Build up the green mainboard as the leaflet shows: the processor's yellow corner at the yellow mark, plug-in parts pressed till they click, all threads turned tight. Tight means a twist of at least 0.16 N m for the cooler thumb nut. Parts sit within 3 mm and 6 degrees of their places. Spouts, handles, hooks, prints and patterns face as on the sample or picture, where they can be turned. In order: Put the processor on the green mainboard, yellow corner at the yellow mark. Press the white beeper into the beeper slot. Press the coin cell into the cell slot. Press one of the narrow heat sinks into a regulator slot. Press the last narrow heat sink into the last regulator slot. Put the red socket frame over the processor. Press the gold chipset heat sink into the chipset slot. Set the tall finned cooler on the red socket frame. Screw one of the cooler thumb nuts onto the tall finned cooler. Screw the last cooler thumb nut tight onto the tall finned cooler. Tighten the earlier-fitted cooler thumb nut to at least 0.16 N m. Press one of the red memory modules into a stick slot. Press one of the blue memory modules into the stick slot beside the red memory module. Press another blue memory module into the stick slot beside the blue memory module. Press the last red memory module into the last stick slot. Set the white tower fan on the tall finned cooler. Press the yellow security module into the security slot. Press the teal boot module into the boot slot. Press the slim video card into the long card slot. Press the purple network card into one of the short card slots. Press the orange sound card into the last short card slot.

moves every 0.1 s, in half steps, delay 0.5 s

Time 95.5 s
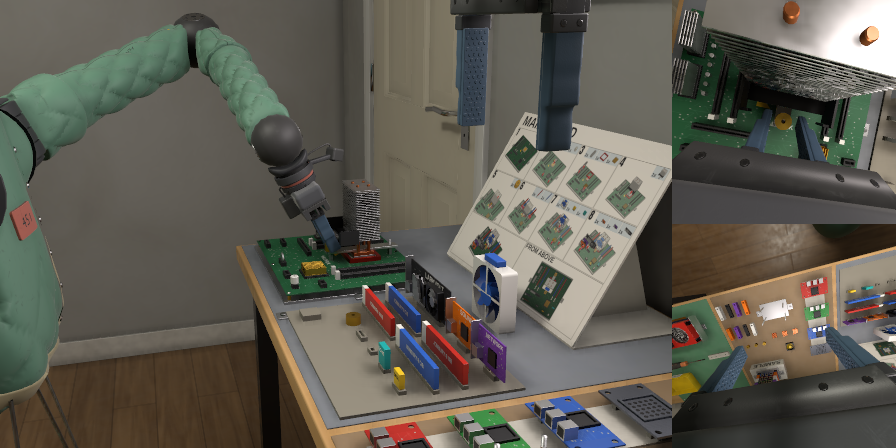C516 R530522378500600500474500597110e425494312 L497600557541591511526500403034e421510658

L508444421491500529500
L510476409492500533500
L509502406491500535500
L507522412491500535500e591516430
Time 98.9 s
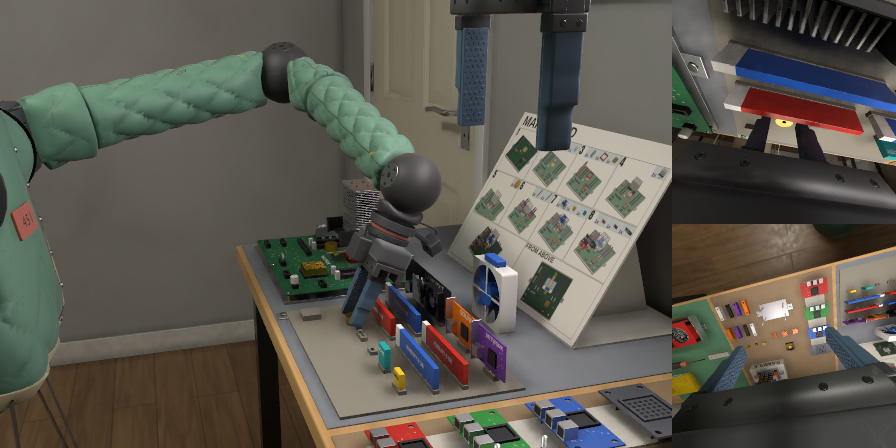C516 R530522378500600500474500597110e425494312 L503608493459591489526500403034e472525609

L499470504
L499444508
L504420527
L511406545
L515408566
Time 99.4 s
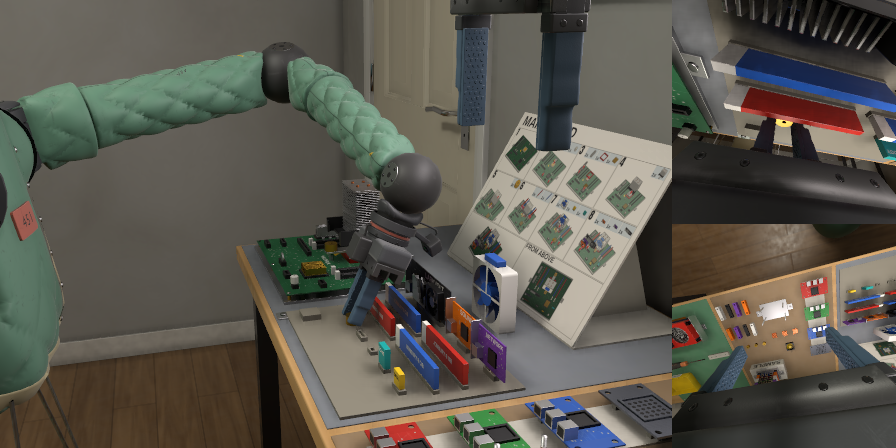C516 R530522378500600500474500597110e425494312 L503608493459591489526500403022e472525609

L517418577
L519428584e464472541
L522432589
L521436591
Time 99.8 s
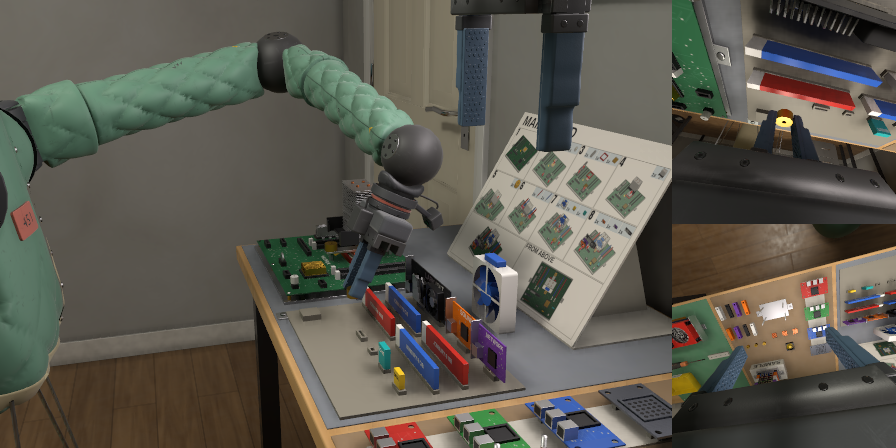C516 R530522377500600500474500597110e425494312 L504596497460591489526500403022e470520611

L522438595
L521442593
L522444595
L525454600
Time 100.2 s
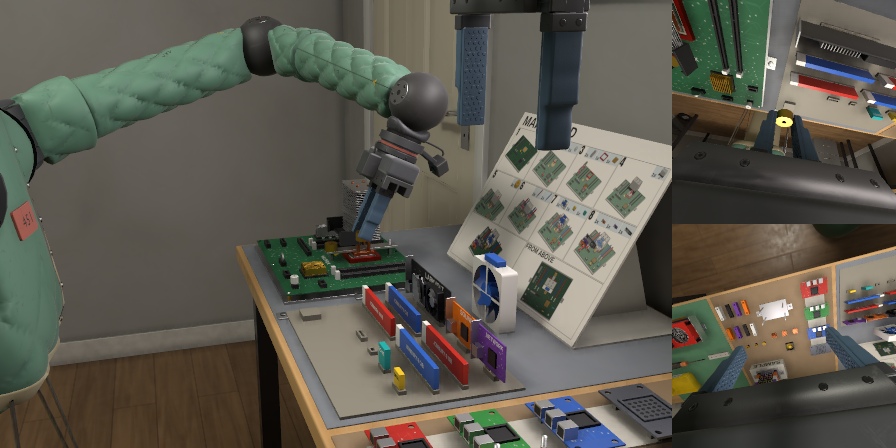C516 R530522378500600500474500597110e425494312 L509579513459591489526500403022e461513621

L524472602e474502528
L523502600e479514527
L524532596e485528527
L518570575e498544520
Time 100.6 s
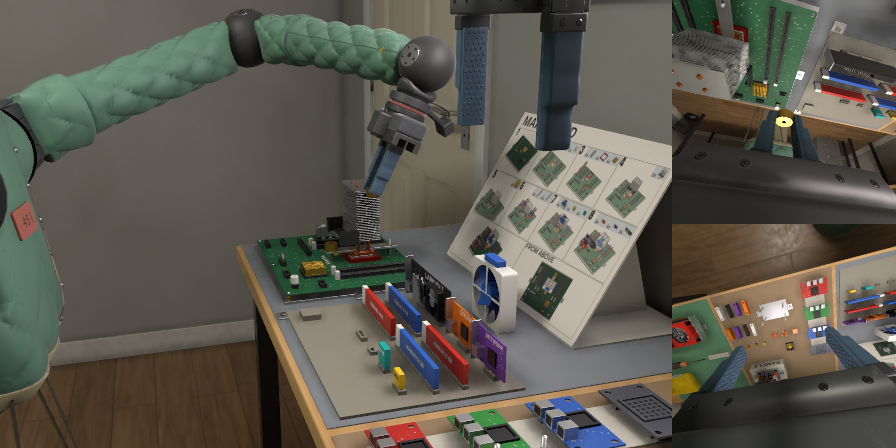C516 R530522378500600500474500597110e425494311 L514567532459591489526500403022e452509631

L511590550e506550513
L505602531e513554506
L502602520e513554504
L499580508e515544499
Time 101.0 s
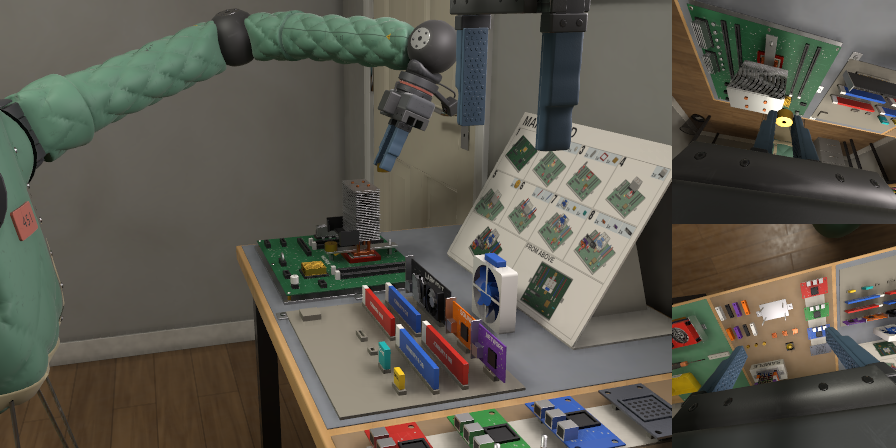C516 R530522377500600500474500597110e425494311 L519564553459591489526500403022e444509639

L499558504e514534496
L497530501e513520494
hold
hold
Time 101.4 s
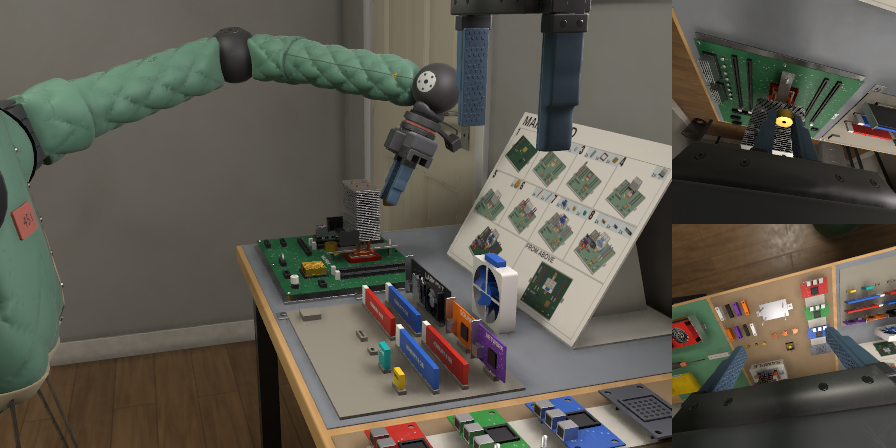C516 R530522378500600500474500597110e425494311 L522584563459590489526500403022e443518644

hold
L499504502
L499512502
L500516500
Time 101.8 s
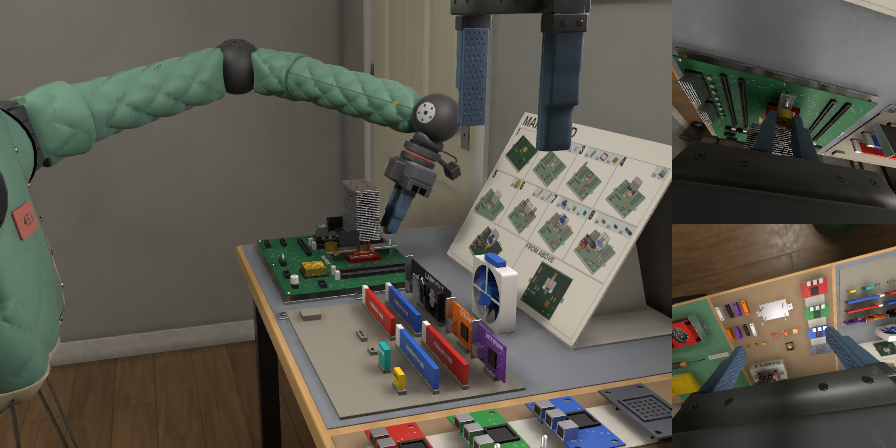C516 R530522378500600500474500597110e425494311 L522595564459591489525500403022e444524645

L498514499
L497510501
L497508503
L497506501
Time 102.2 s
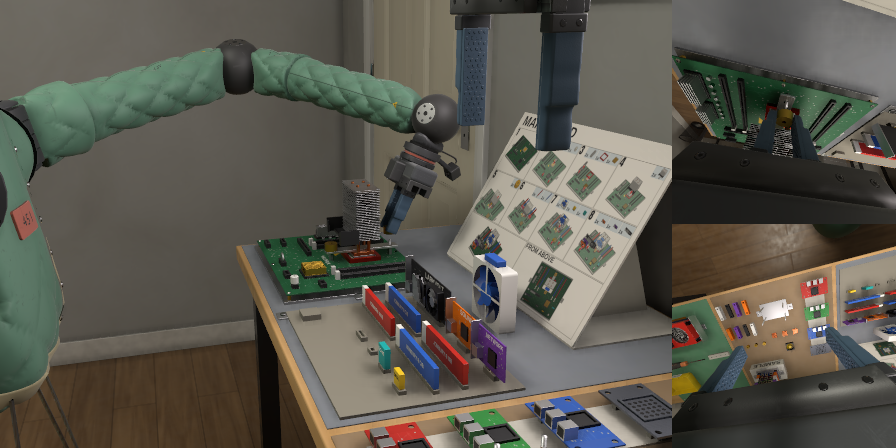C516 R530522378500600500474500597110e425494311 L522595564459591489526500403022e444524645

L497504501
hold
hold
L497498501500498500510
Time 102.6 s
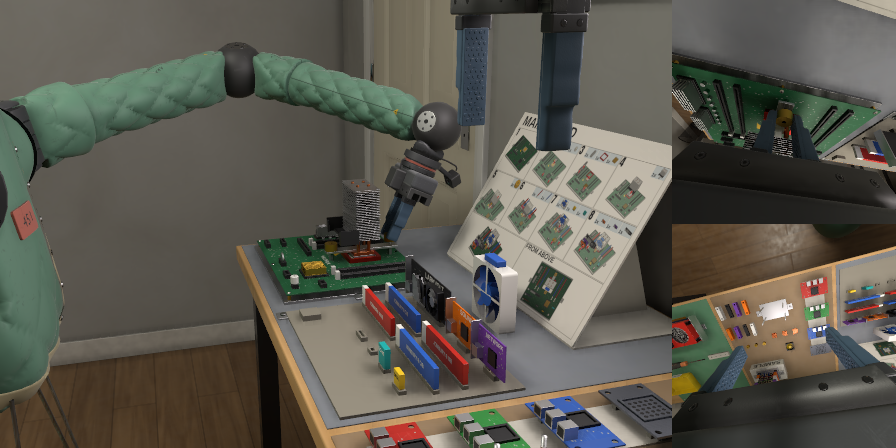C516 R530522378500600500474500597110e425494311 L522599564459591489526500403022e445526644

hold
L508498507
L526498517
L512498514
L466498500500502500492
L449496484
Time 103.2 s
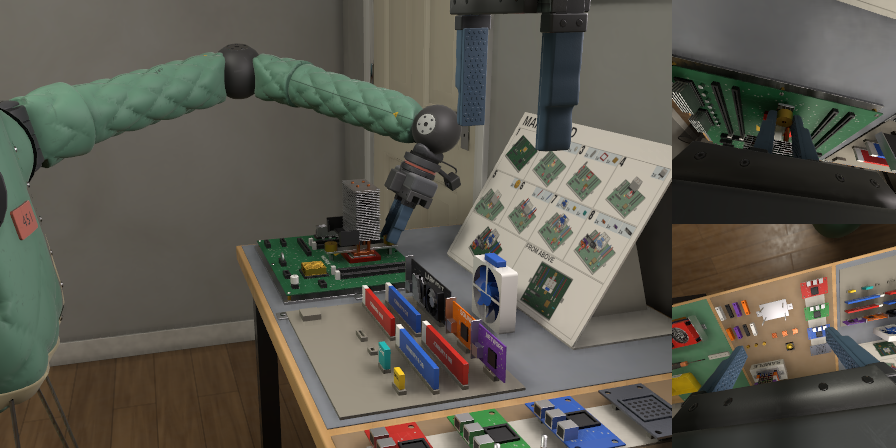C516 R530522378500600500474500597110e425494311 L522600564459591489526500403022e445526645

L469496478
L508496488500500500500e524500478
L547498502e539502464
L555498513
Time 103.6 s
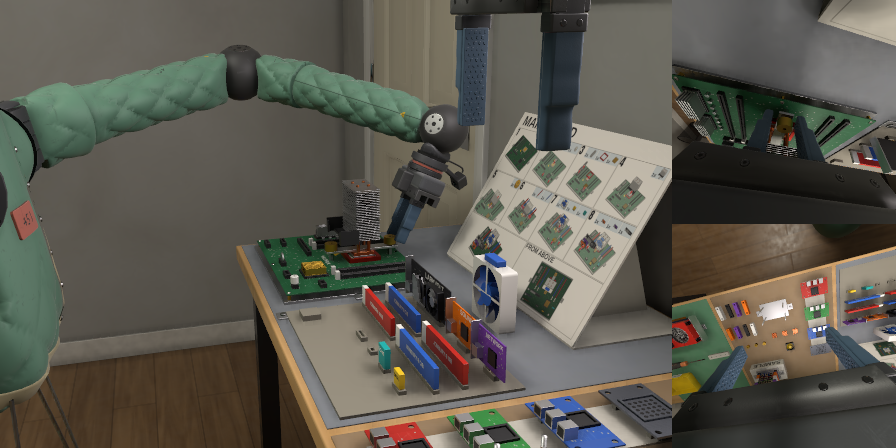C516 R530522378500600500474500597110e425494311 L525600566459591489526500404032e446527644

L531498520
L488498513
L448494500
L442494486
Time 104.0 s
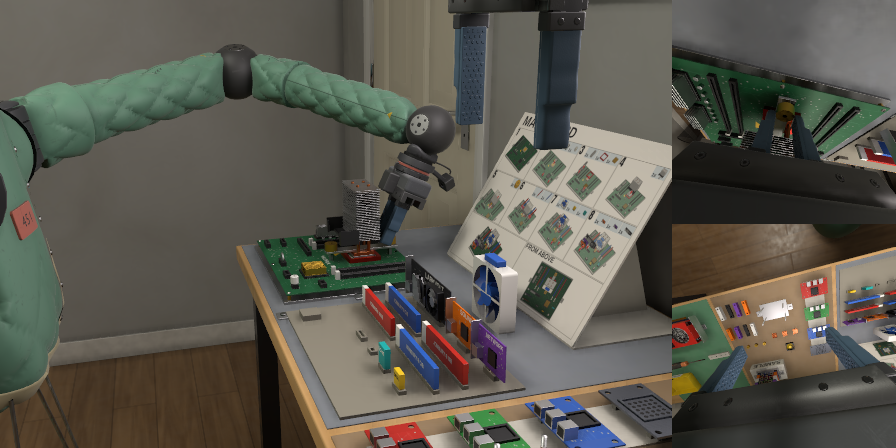C516 R530521378500600500474500597110e425494311 L520600563459591489526500403025e444527645

L464496482
L508496488
L549498503
L556498514
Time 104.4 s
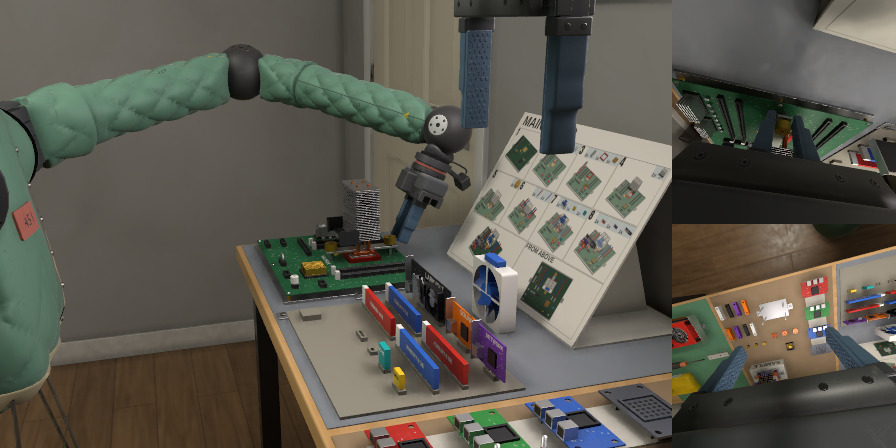C516 R531522377500600500474500597110e425494311 L526600565459591489526500403024e446527643

L531498520
L488498513
L448496500e479496519
L442496486
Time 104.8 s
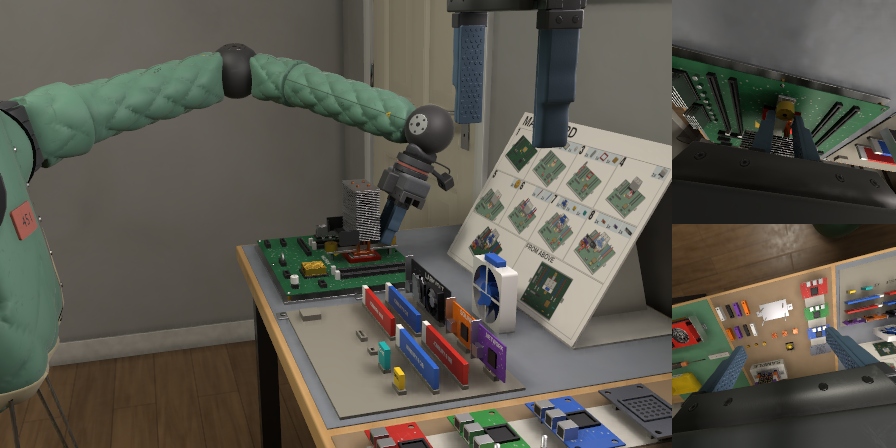C516 R530521378500600500474500597110e425494311 L520600563460591489526500403024e444526645

L466496483
L510498488
L551500504
L555500513
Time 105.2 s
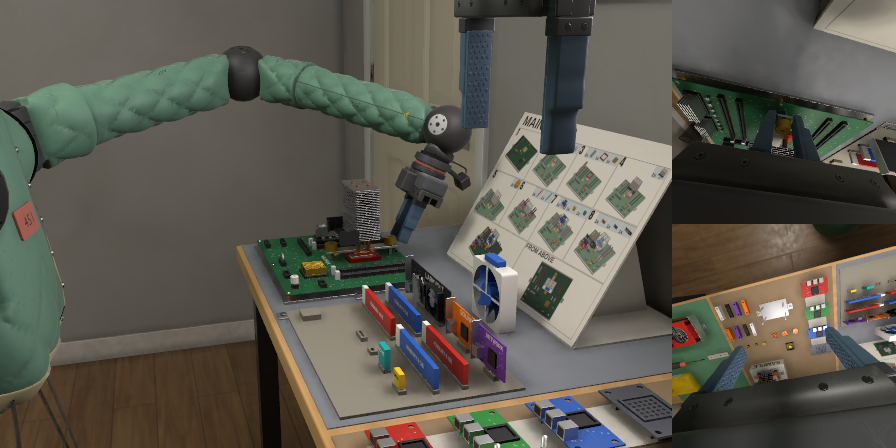C516 R531522377500600500474500597110e425494311 L526600565459591489526500403025e446527644

L527498519
L485496514
L448494500
L442496486
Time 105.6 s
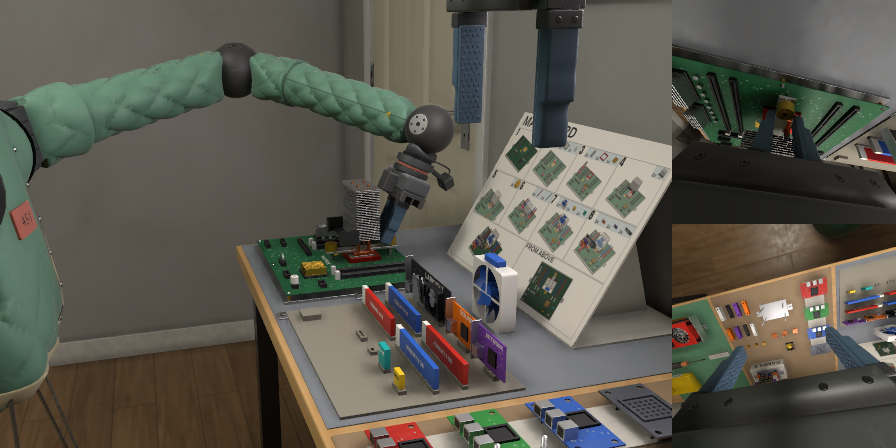C516 R529521378500600500474500597110e425494311 L520599563459591489526500403025e444526645

L466496483e503498497
L510498488
L549498503
L556500514
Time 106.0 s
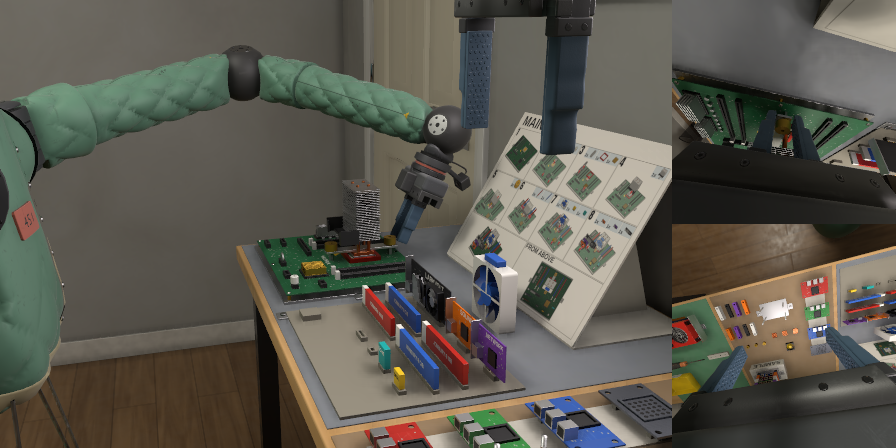C516 R531522377500600500474500597110e425494311 L526600565459591489526500403025e446527644

L529498520
L486496512
L446496499
L442496486
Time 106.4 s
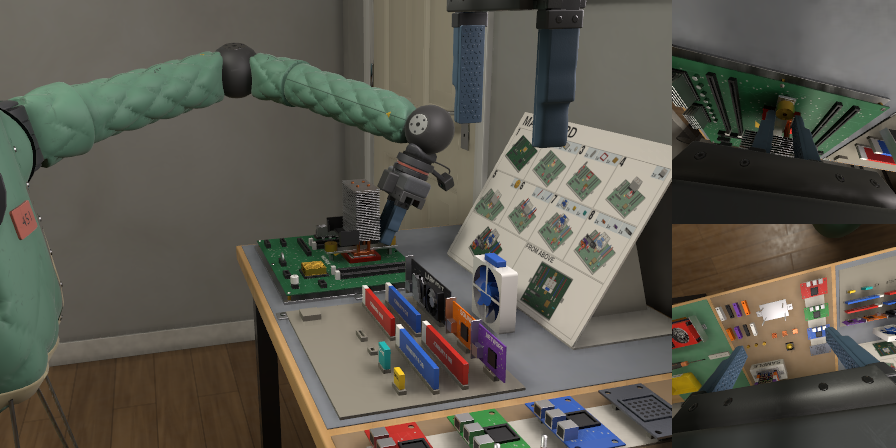C516 R530521378500600500474500597110e425494311 L520600563460591489526500403024e444526645

L466498483
L509498490e527498475
L549500503
L555498513
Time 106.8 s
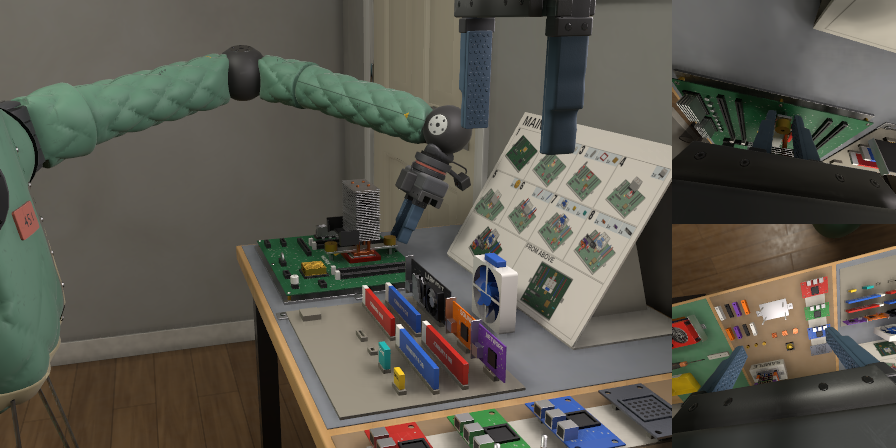C516 R531522377500600500474500597110e425494311 L526600565459591489526500403025e446527644

L529498520
L488498513
L448496500
L440494485
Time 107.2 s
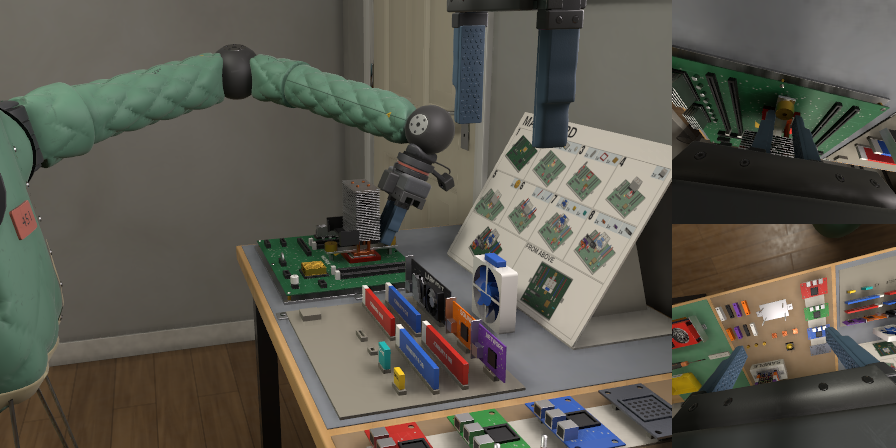C516 R530521378500600500474500597110e425494311 L520600563459591489526500403024e444526645

L466496483
L510496488
L551500504
L556500514
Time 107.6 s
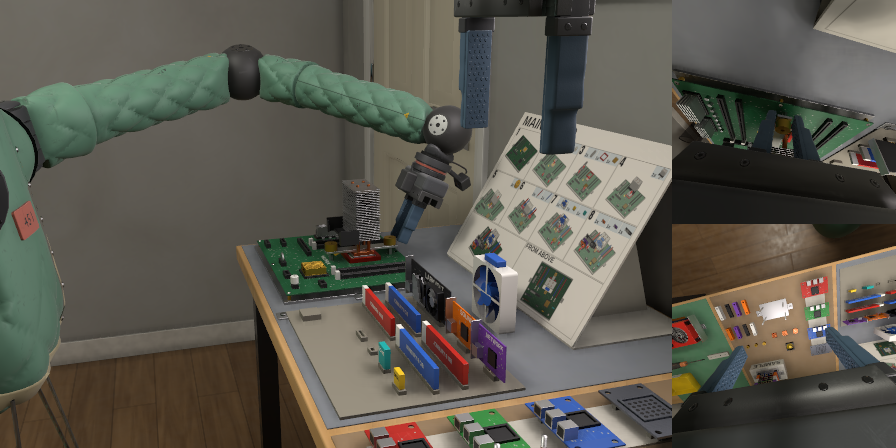C516 R531522377500600500474500597110e425494311 L526600565459591489526500403025e446527643

L527498519
L483498513e494502506
L445496501e479496519
L442496486
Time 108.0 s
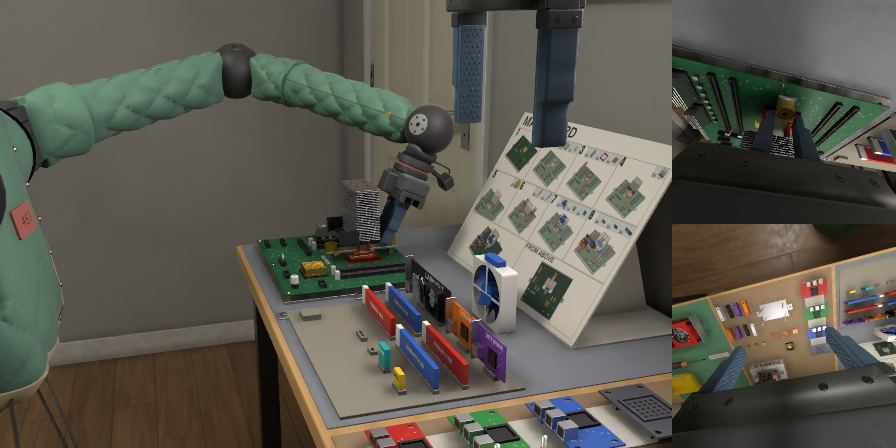C516 R529521378500600500474500597110e425494311 L520600563460591489526500403025e444527645

L468496483
L511496491
L549498503
L555500513
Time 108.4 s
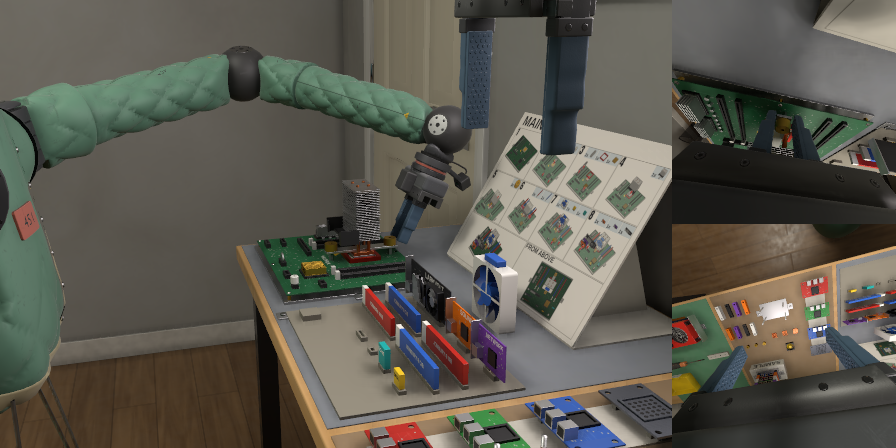C516 R531522377500600500474500597110e425494311 L526600565459591489526500403025e446527644

L529498520
L487496515
L448496500
L442496484500492500500
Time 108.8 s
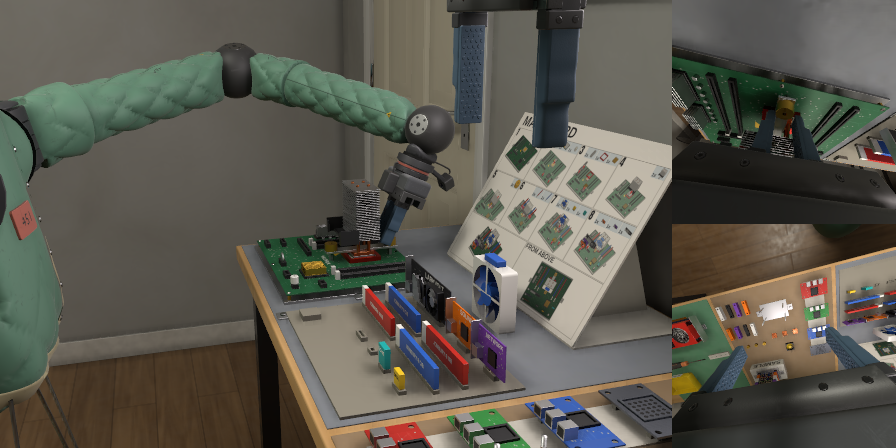C516 R530521378500600500474500597110e425494311 L520600563459591489526500403025e444526645

L462498480499478502500e494498505
L508498488499466502500e509500492
L549498511500462500500
L545500518500462500500
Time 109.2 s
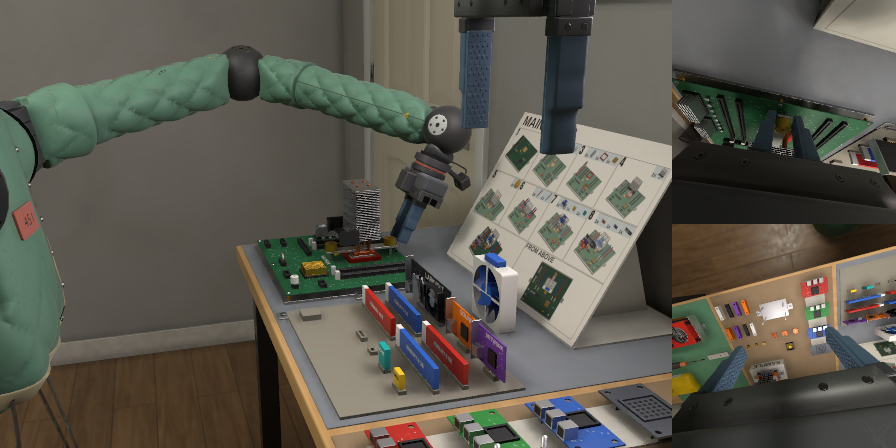C516 R531522377500600500474500597110e425494311 L526600566459591489526500403025e446527644

L506498506500462500500
L477496493498462499500
L478494491499462497500
L489496494501460498500
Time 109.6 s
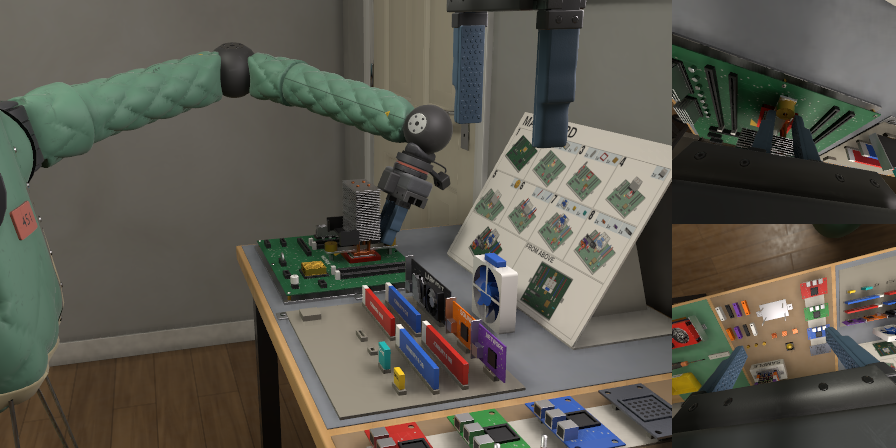C516 R529521378500600500474500597110e425494311 L520600562461591483540500408025e442526647

L498498499500460500500
L499500502498470499500
hold
L499498502500496500500
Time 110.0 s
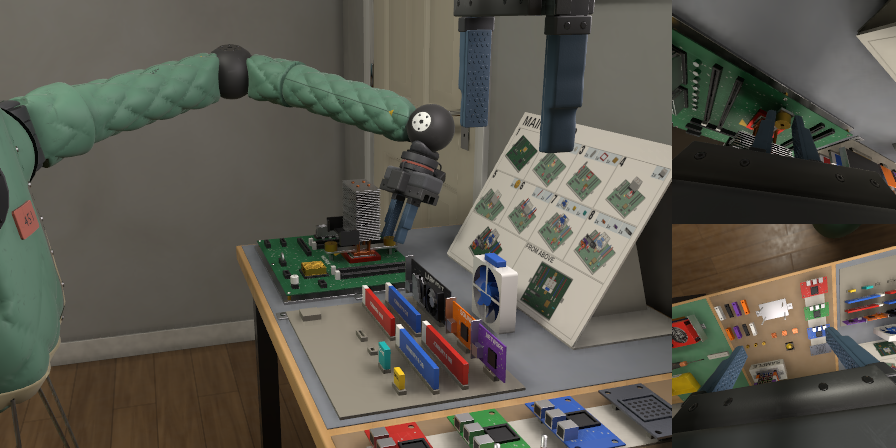C516 R531522378500600500474500597110e425494311 L524600564467590473563500422024e439527650

hold
hold
L497498501500500500476
hold
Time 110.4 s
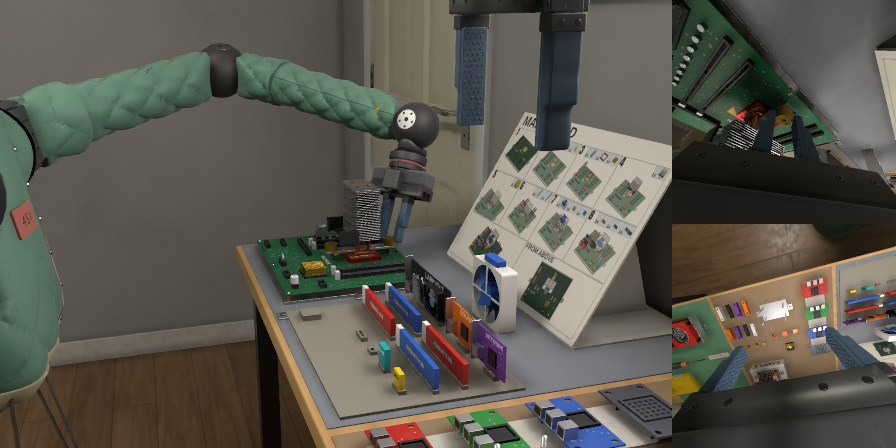C516 R530522377500600500474500597110e425494311 L523600563475591466581500441024e434527654

L497498501
hold
L497498501500510500500
L497498501500524500500
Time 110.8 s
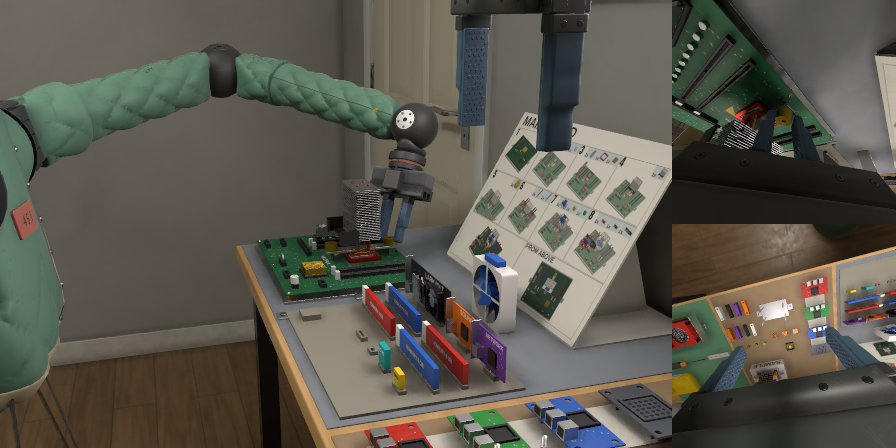C516 R530522377500600500474500597110e425494311 L523600563476591465582500443024e434527654

L497498501498534499500e531502476
L497498501498538499500
L497498501501540498500
L497498501501542498500
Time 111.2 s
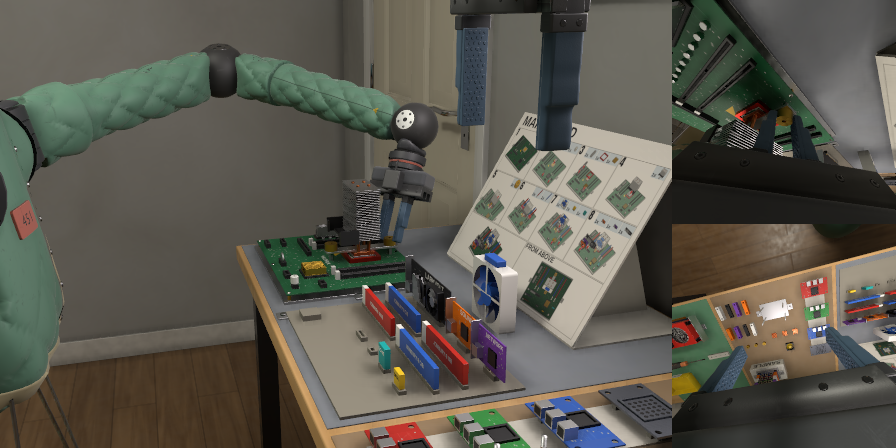C516 R530522378500600500474500597110e425494311 L523600563476591466582500443021e434527654

L497498501500536500500
L497498501498526499500
L497498501498516499500
L497498501500514500500
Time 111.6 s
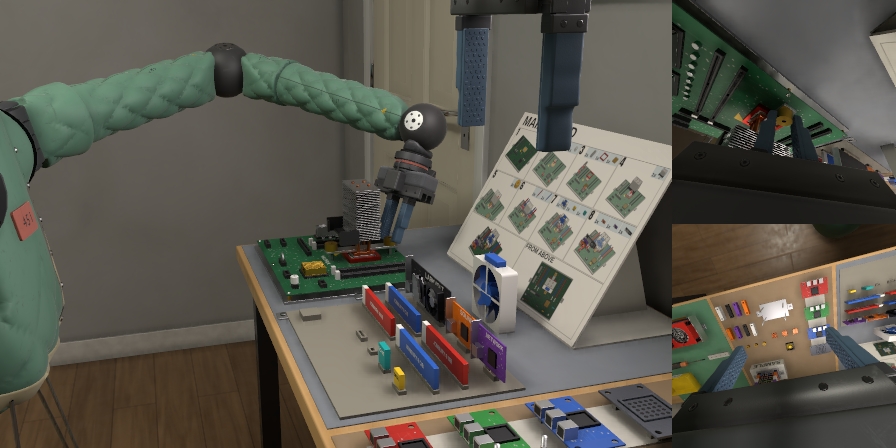C516 R530522377500600500474500597110e425494311 L523600563468591472566500425021e437526651

L497498501500516500500
L497498501498516499500
L497498501500516500500
L497498501500514500500
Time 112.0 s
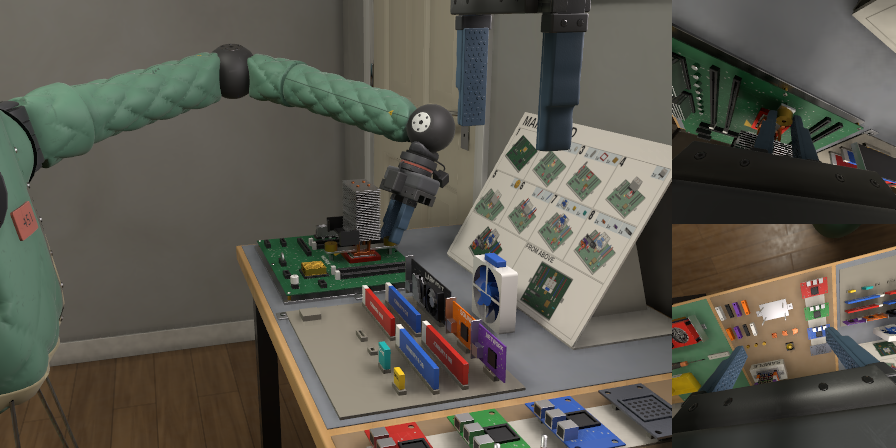C516 R530522378500600500474500597110e425494311 L523600564463591479549500413021e441527648

L497498501498514499500
L497498501498516499500
L497498501498516499500
L497498501498514499500
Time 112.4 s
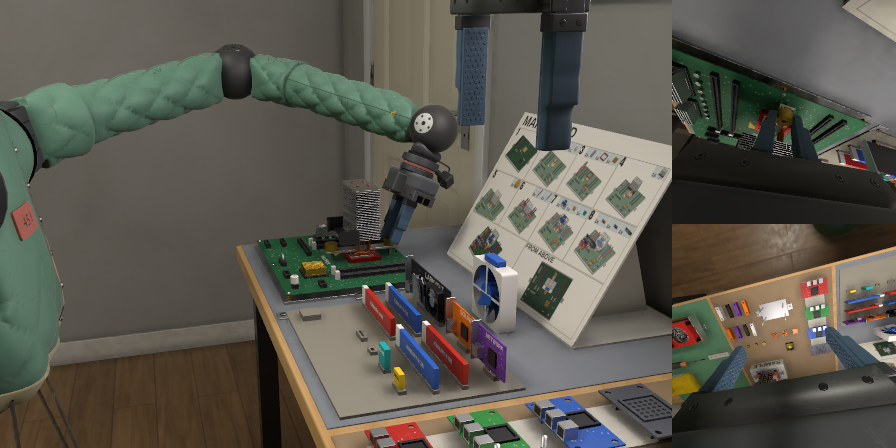C516 R530522378500600500474500597110e425494311 L523600564461591483541500409021e443527647

L497498501498514499500
L497498501498516499500
L497498501500516500500
L497498501500516500500
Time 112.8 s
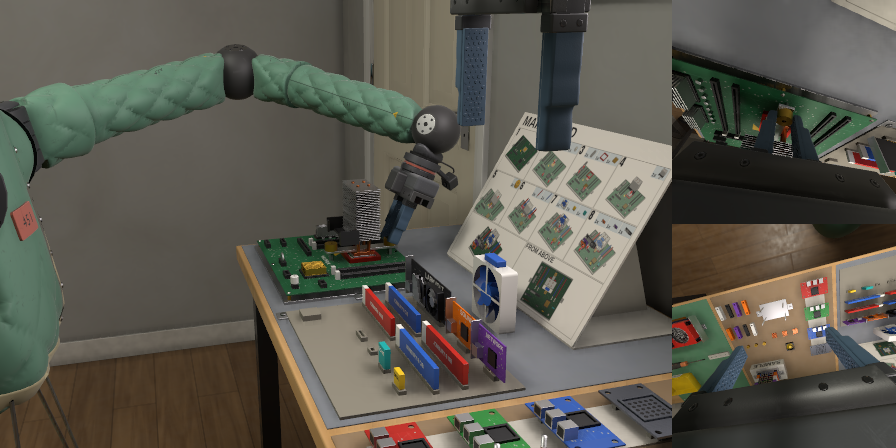C516 R530522377500600500474500597110e425494311 L523600564460590487532500405021e444527645

L497498501499514497500
L497498501499514497500
L497498501500516500500
L497498501500516500500
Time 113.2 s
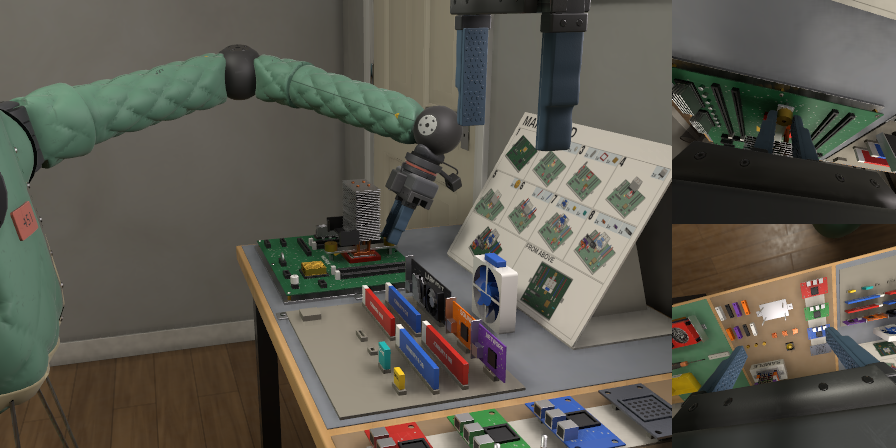C516 R530522378500600500474500597110e425494311 L522600564459590490523500403021e445527644

L497498501500516500500
L497498501500516500500
L497498501500516500500
L497498501500516500500
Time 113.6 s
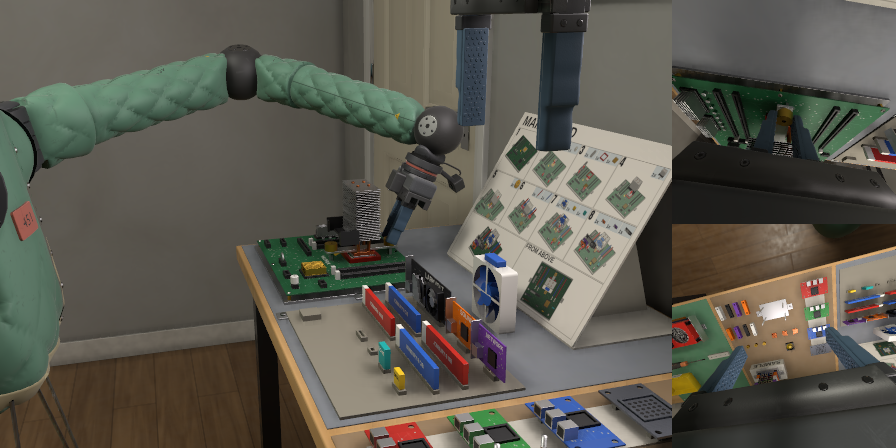C516 R530522378500600500474500597110e425494311 L522600564458591494515500401021e446527643

L497498501500516500500e512498487
L497498501500516500500
L497498501500516500500
L497498501500516500500
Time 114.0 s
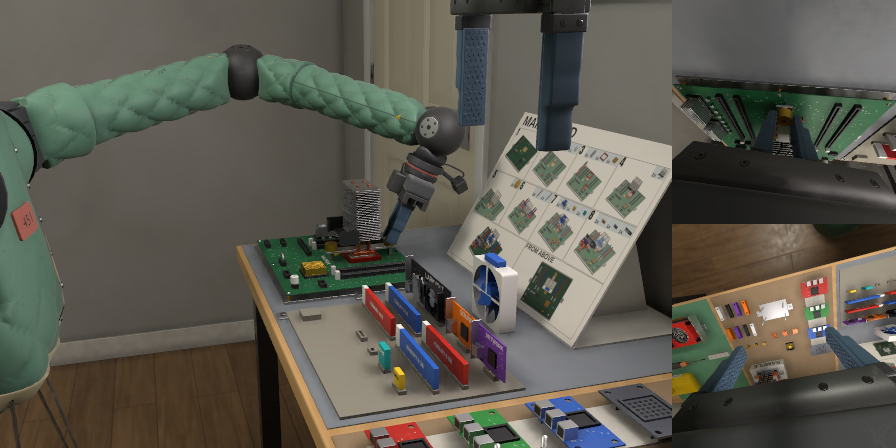C516 R530522378500600500474500597110e425494311 L522600564458591498505500400021e447527642

L497498501498514499500
L497498501498516499500
L497498501500522500500
L497498501500494500500
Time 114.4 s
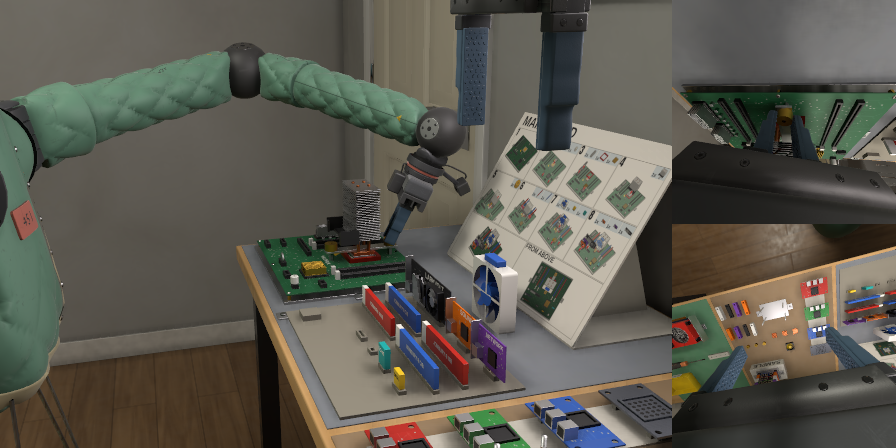C516 R530522378500600500474500597110e425494311 L522600564458591502496500400021e448526641

L497498501500486500500
hold
hold
hold
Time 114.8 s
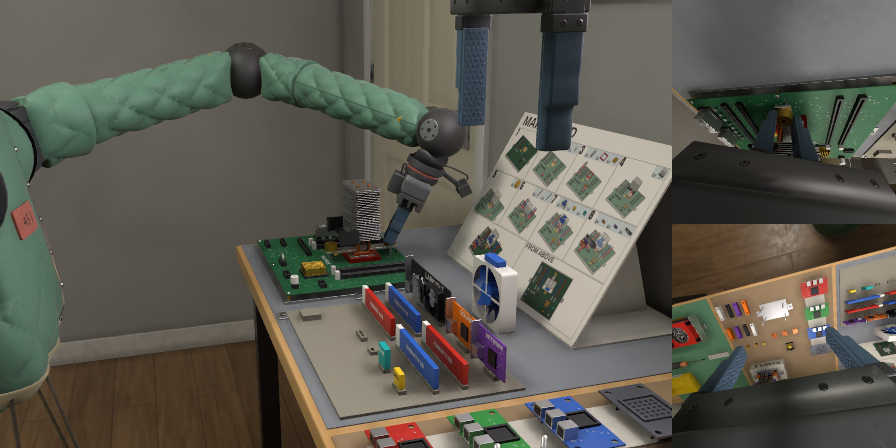C516 R530522378500600500474500597110e425494311 L522600564458591506486500401021e449526640

L497498501500500500510
L497498501500500500508
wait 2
L497484501
L497462501
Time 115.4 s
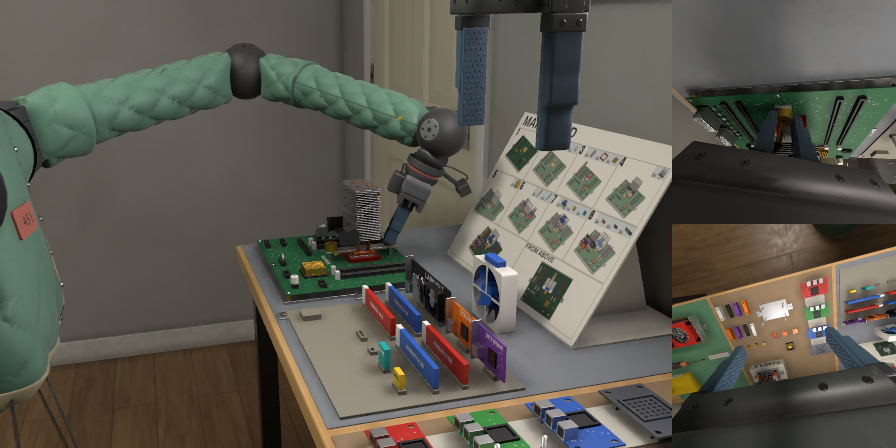C516 R530522377500600500474500597110e425494311 L522600564458590504490500400021e449526640

L496434501
L492410499e499462491
L488394498499498496500e491452495
L485390495500492487500e480450504
